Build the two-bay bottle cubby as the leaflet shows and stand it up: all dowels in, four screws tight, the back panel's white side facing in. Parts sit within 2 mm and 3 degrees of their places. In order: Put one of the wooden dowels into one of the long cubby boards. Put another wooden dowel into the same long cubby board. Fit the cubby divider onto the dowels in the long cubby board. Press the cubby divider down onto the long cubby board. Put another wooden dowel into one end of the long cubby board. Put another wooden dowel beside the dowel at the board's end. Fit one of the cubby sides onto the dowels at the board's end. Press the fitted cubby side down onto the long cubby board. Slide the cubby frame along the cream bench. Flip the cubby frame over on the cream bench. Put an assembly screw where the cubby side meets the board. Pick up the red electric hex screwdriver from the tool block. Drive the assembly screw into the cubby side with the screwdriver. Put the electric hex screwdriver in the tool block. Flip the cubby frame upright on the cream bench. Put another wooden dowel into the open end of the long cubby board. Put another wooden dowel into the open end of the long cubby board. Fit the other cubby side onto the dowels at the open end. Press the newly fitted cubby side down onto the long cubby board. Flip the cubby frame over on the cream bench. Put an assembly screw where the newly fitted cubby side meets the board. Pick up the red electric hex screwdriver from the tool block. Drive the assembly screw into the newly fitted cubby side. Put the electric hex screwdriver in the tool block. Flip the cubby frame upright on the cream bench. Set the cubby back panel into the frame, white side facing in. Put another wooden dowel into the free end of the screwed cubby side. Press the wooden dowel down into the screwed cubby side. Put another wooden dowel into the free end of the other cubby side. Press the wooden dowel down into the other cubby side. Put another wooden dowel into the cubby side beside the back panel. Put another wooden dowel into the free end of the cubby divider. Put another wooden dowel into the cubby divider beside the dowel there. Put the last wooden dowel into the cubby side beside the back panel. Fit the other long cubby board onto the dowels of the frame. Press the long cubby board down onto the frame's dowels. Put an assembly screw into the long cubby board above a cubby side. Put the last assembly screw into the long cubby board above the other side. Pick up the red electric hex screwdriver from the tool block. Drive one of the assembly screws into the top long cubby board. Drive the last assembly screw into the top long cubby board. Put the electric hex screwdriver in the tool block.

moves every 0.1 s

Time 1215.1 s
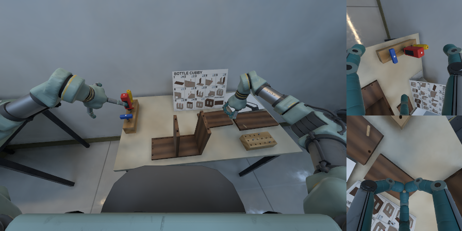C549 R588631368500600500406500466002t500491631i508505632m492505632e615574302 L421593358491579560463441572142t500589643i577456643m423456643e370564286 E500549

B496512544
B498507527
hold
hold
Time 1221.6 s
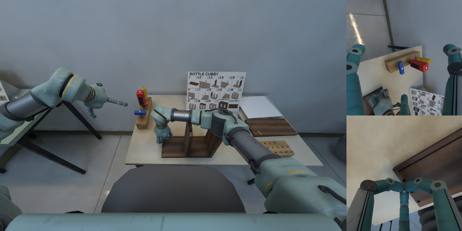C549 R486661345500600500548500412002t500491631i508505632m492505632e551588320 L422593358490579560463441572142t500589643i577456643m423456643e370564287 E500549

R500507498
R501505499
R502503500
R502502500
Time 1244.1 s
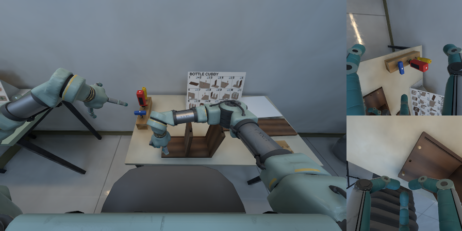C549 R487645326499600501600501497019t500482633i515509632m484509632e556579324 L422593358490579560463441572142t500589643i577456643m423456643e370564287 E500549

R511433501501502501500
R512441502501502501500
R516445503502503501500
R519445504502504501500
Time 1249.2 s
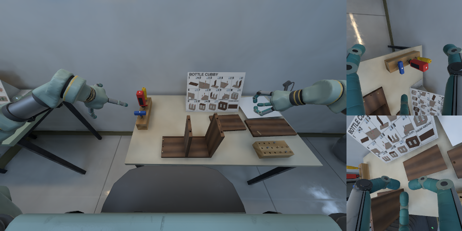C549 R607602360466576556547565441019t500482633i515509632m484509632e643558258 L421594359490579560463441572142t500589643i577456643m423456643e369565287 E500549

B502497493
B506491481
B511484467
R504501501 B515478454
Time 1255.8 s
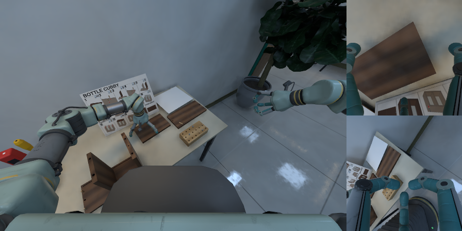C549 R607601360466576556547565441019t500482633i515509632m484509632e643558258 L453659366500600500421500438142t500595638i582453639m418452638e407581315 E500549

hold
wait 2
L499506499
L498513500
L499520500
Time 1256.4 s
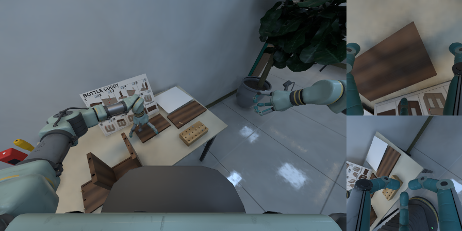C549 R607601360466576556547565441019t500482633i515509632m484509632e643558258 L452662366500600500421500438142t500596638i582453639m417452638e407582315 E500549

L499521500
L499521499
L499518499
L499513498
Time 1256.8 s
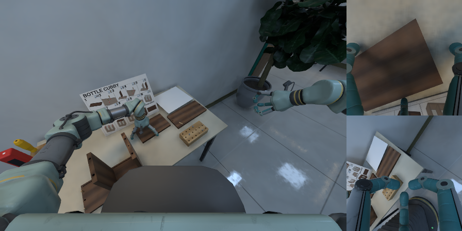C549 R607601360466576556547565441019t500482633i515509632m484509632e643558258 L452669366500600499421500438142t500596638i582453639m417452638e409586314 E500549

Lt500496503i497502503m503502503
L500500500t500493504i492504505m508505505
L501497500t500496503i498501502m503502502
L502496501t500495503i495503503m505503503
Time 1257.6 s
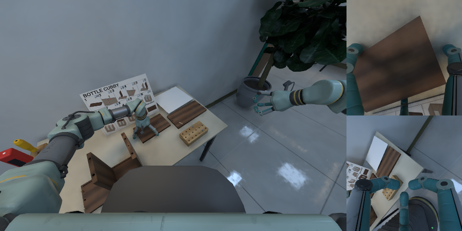C549 R607601360466576556547565441019t500482633i515509632m484509632e643558258 L453669367500600500421500438142t500586644i579455640m421455641e411587315 E500549

L502499501t500488504i482510508m519510508
L502499501501501500500t500479505i469517510m531518510
L502500501t500477506i466518509m535519509
L501501501t500479505i465516508m536517508
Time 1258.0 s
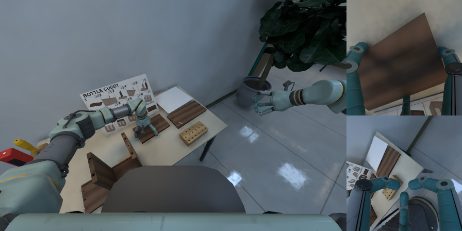C549 R607601360466576556547565441019t500482633i515509632m484509632e643558258 L454668368499600500421499438142t500577647i576463644m425465644e412586316 E500549

L502502501t500478504i460516507m541516506
Lm541514506
L501502501501500499500i459515506
L501502500
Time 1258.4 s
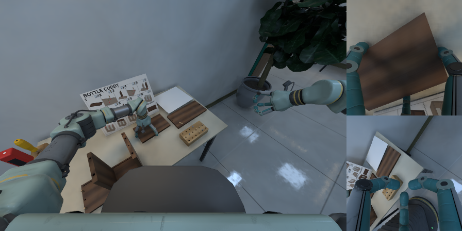C549 R607601360466576556547565441019t500482633i515509632m484509632e643558259 L454668368499600500421499438142t500576647i576464644m425465645e413586316 E500549

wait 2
L500494499
L500486499
L500477499m542513506
L499468499
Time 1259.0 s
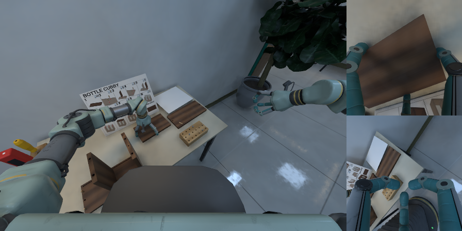C549 R607602360466576556547565441019t500482633i515509632m484509632e643558258 L455666368499600500421499438142t500573648i576462643m426466645e412585316 E500549

L499455499t500483502i457518506m542511505
L498447498t500477499i461520498m536518496
L499438499t500513496i519489497m478490496
L500450499
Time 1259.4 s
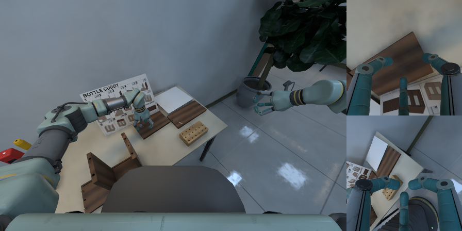C549 R607601360466576556547565441019t500482633i515509632m484509632e643558258 L455651368500600501421500438067t500551650i532481649m469481649e407577317 E500549

hold
L500487498
hold
hold
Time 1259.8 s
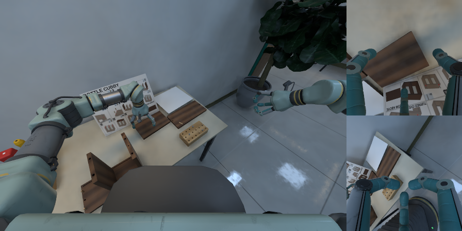C549 R607601360466576556547565441019t500482633i515509632m484509632e643558258 L455643368500600500421500438124t500570647i560465647m439465647e406572318 E500549

hold
L499500499t500499500m501500500
L497504502t500508500i507496500m494496500
L496510505500499500500t500516497i514492497m486492497
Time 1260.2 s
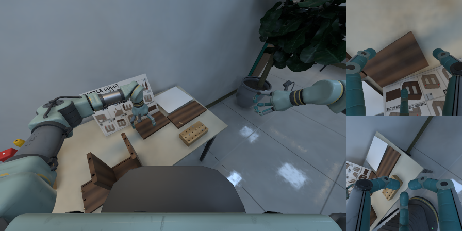C549 R607601360466576556547565441019t500482633i515509632m484509632e643558258 L455643368500600500421500438127t500572647i562464647m438464647e406572318 E500549

L494517507t500522493i520489492m480488492
L494523508t500518492i515491492m484491492
L494526507500499500500t500512494
L495528507t500505497
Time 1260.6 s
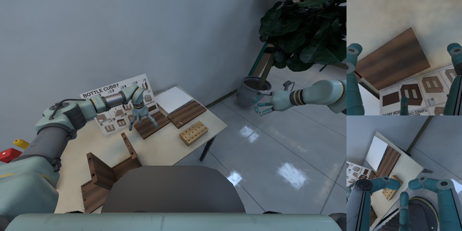C549 R607601360466576556547565441019t500482633i515509632m484509632e643558258 L453650371500600500422500438142t500595639i581453640m419453640e408576318 E500549

L496528505t500500499
L497525504501499499500i501500499
L497518501
hold
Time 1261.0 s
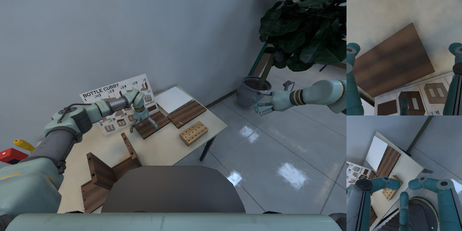C549 R607601360466576556547565441019t500482633i515509632m484509632e643558258 L452658372500600500423500437142t500595638i582453639m418452639e411581317 E500549

hold
hold
hold
L499506500
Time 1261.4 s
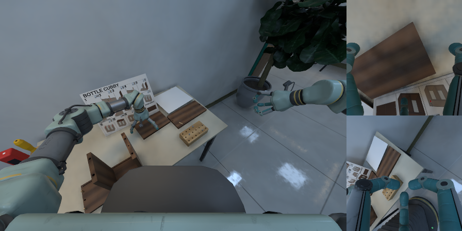C549 R607601360466576556547565441019t500482633i515509632m484509632e643558258 L452659372501600500423501437142t500595638i582453638m417452639e411581317 E500549

L499514501499500501500
L500520501
L500522500
L499521499
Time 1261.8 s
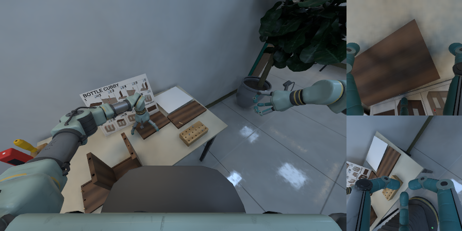C549 R607601360466576556547565441019t500482633i515509632m484509632e643558258 L452666373500600499423499437142t500595638i582453638m417452639e414584317 E500549

L499518498
L499512498
Lt500497502i497502502m503502502
L499502500t500497503i497502503
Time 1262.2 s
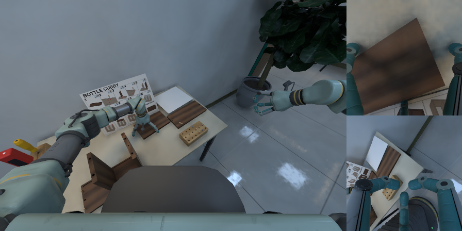C549 R607601360466576556547565441019t500482633i515509632m484509632e643558258 L452670373500600499423499437142t500594639i582453639m418453639e416587317 E500549

L501498501t500497503i496502503m505503504
L502496501t500497503i496502503m505503504
L502496501t500495503i494503504m505503504
L502497501t500495503i499500500m506503504
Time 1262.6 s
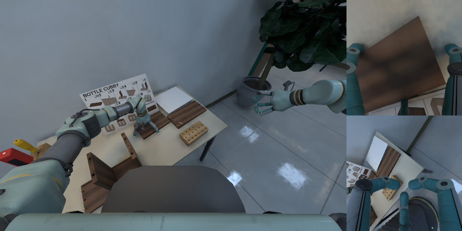C549 R607601360466576556547565441019t500482633i515509632m484509632e643558258 L453669374500600500423499437142t500589643i579456642m421455642e417587317 E500549

L502498501t500491504m504502502
L502499501t500495502i492503504m509504504
L502499501t500486504i476512509m524513508
L502499501t500476505i461521510m540521508
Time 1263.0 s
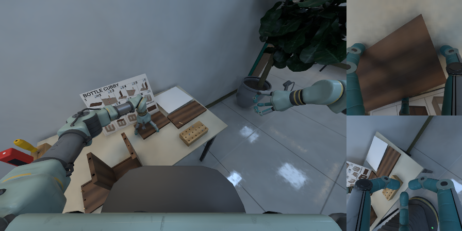C549 R607601360466576556547565441019t500482633i515509632m484509632e643558258 L454668374499600499423499437142t500581646i577459643m424461644e418587318 E500549

L502500500t500473505i456523508m545523507
L502501500
L502502501501500499500t500479504i456517507m544516506
Lm545515506
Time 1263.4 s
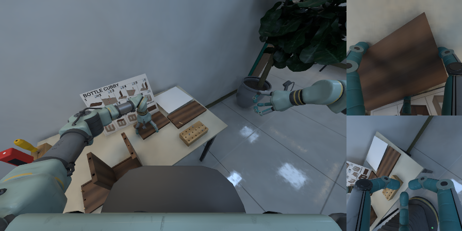C549 R607601360466576556547565441019t500482633i515509632m484509632e643558258 L454668375499600499423498436142t500577647i576464644m426467645e419586319 E500549

hold
Li456516507
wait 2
L501494499
L501487499
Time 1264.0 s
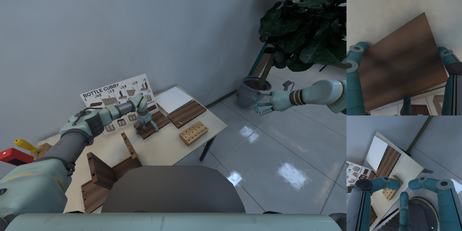C549 R607601360466576556547565441019t500482633i515509632m484509632e643558259 L454668375499600499423498436142t500576647i576464644m426466645e420586319 E500549

L501478499
L499470499i456516507m545513505
L498459499
L498449499
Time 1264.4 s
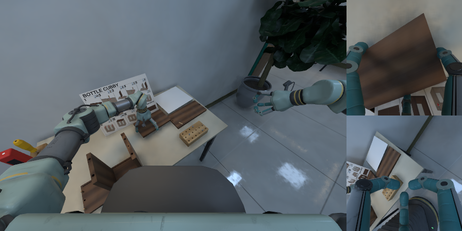C549 R607601360466576556547565441019t500482633i515509632m484509632e643558258 L455661374499600499423499436142t500574648i577463644m426467646e416582319 E500549

L499439499
L499433499t500482503i455517507m546512505
L500431499
L500432499
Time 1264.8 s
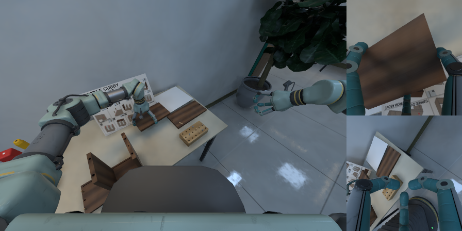C549 R607601360466576556547565441019t500482633i515509632m484509632e643558258 L455642375499600500423499436142t500574648i577463644m426467646e411571320 E500549

L500441499m546511505
L499452498
L499469498
Lm546510505
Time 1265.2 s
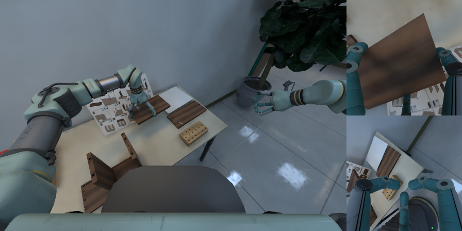C549 R607601360466576556547565441019t500482633i515509632m484509632e643558258 L455626375499600500423499436142t500574648i577463643m427466646e409561321 E500549

hold
hold
hold
Li453516507m547510505 B500500501
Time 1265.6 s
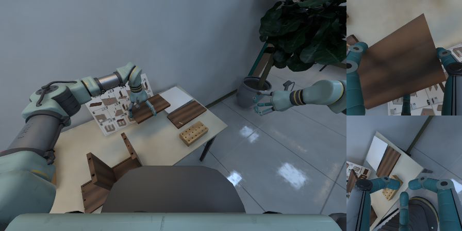C549 R607601360466576556547565441019t500482633i515509632m484509632e643558258 L455625375499600499423499436142t500574648i577462643m427466646e409561321 E500549

B496503509
B488508524
B479514542
Lt500484502 B471518557
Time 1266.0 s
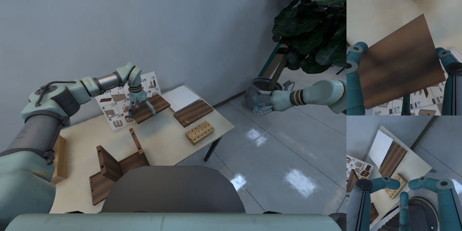C549 R605602359465576555547565441019t500482633i515509632m484509632e643558254 L454625374499600499423498436142t500573648i577462643m427465646e410560323 E500549

B466521566
B464522570
L501497499501500499500 B466522569
B469519562
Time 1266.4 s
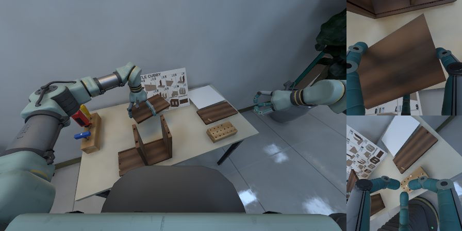C549 R607601360466576556548565441019t500482633i515509632m484509632e646558256 L455625375500600500423500436142t500573648i577462643m427465646e413561326 E500549

B475515550
Lt501485502i452516507m547510505 B483510534
B493505516
hold
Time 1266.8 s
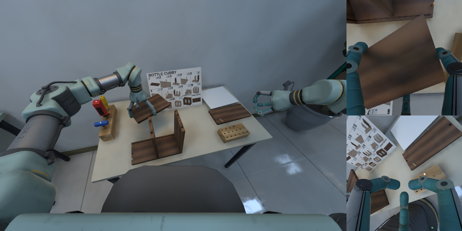C549 R607601361466576556548565441019t500482633i515509632m484509632e644558260 L455625376500600500423500436142t500573648i577462643m427465646e410561323 E500549

hold
Lt501486503i451516507m547509505
Lt501486503
hold
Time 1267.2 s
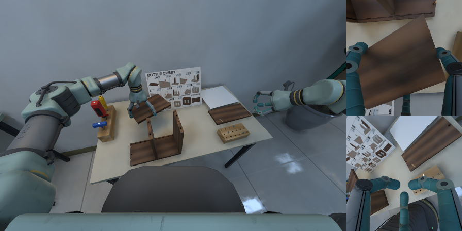C549 R607602360466576556547565441019t500482633i515509632m484509632e642558257 L455625375499600500423499436142t500574648i577462643m427465646e408561321 E500549

Lt501486502
Lt501486502i450516507
Lt501487502
Lt501487502
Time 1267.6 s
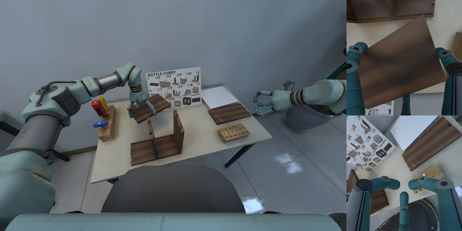C549 R607601360466576556547565441019t500482633i515509632m484509632e643558258 L455625375500600500423500436142t500574648i577462643m427465646e409561321 E500549

Lt501487502
L499498498t501487502
Lt501487502
Lt501488502m548508505
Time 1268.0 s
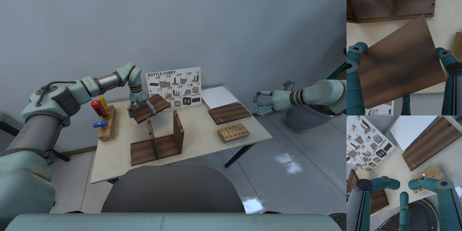C549 R607601360466576556547565441019t500482633i515509632m484509632e643558258 L455625375500600500423500436142t500574648i577462643m427465646e409561321 E500549

L499491498501501499500t501488502i449516507
L499478498501502499500t501488502
L498464497501505497500t501488502
L497455495501508496500t501488502
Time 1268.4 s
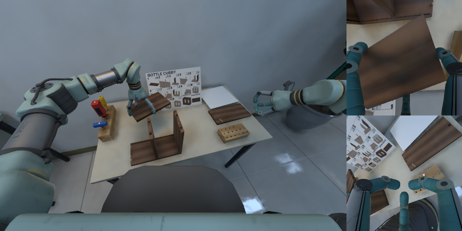C549 R607602360466576556547565441019t500482633i515509632m484509632e643558258 L455619374501600500421501439142t500574648i577462643m427464646e408558321 E500549

L496453493502511495500t501488502
L496453491503515493500t501489502i448515507
L495456489504519492500t501489502
L494460488504522491500t501489502
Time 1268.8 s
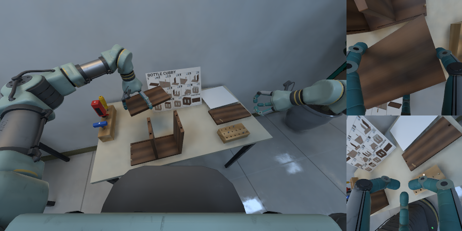C549 R607601360466576556547565441019t500482633i515509632m484509632e643558258 L454605372508600502412508453142t500574648i577462643m427464646e402551319 E500549

L494466487505523491500t501489502
L494470487506524490500t501489502
L494475486507524490500t501489502
L494478486508524490500t501490502m548508505
